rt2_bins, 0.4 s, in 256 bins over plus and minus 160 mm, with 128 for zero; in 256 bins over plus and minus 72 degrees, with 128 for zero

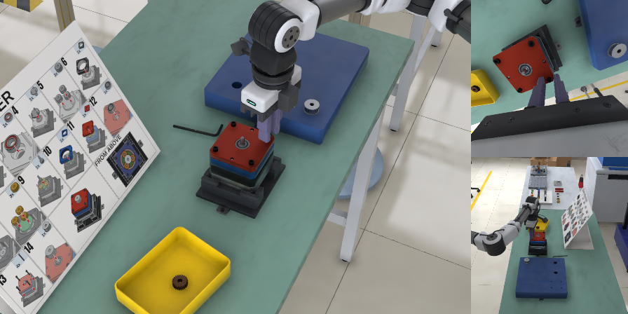R 679 209 121, 0 1 -100, -3 -100 0, 18. Camera 203 979 1024, 39 -55 -73, -81 -59 1

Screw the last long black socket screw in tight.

0 128 128 128 128 128 210 214
